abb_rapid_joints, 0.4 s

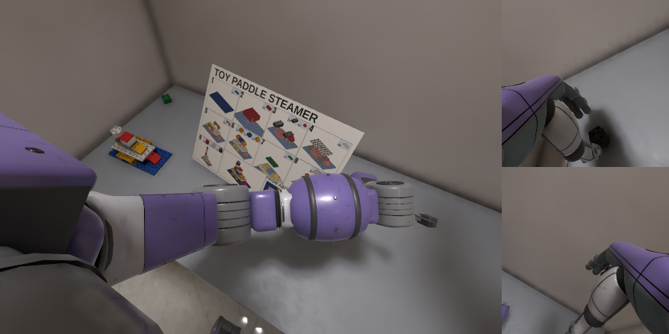R joints 131 44 -62 96 -101 107 -133, 494 -191 599, 0 0 -100, 100 0 0, 96, tips 15 -12 123, 21 106 124, 4 106 125, -13 107 122. L joints 55 -2 -61 74 -6 -84 76, 505 -68 56, 0 0 -100, -96 -28 0, 49, tips 15 -15 124, 23 -79 126, 7 -79 125, -10 -40 66. Torso joints 475. Base. Head 30 55. Camera 127 36 614, 50 29 -82, 50 -87 0
T_ROB_R: MoveAbsJ [131.1,43.8,-61.8,95.5,-100.6,107.3,-132.9], vmax, fine, tool0;
T_ROB_R: g_MoveTo 96.0;
T_ROB_R: Set_thumb [14.9,-12.1,123.1];
T_ROB_R: Set_index [21.1,105.7,124.2];
T_ROB_R: Set_middle [4.0,106.3,125.3];
T_ROB_R: Set_ring [-12.5,106.7,121.6];
T_ROB_L: MoveAbsJ [55.4,-2.0,-61.2,74.2,-6.4,-84.2,75.6], vmax, fine, tool0;
T_ROB_L: g_MoveTo 48.9;
T_ROB_L: Set_thumb [14.7,-14.9,124.5];
T_ROB_L: Set_index [23.5,-78.5,125.7];
T_ROB_L: Set_middle [6.8,-79.2,125.2];
T_ROB_L: Set_ring [-10.1,-40.3,65.9];
Set_torso [475.5];
Set_base [0.0,0.0,0.0];
Set_head [30.0,55.0];

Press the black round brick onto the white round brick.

T_ROB_R: MoveAbsJ [131.2,43.8,-61.8,95.4,-100.5,107.3,-132.9], vmax, fine, tool0;
T_ROB_R: Set_thumb [14.9,-12.0,123.1];
T_ROB_L: MoveAbsJ [56.0,-1.4,-64.9,70.5,-5.0,-80.4,79.4], vmax, fine, tool0;
T_ROB_L: g_MoveTo 40.3;
T_ROB_L: Set_thumb [14.7,-19.9,124.5];
T_ROB_L: Set_index [23.5,-72.5,125.7];
T_ROB_L: Set_middle [6.8,-74.2,125.2];
T_ROB_L: Set_ring [-10.0,-40.4,65.1];
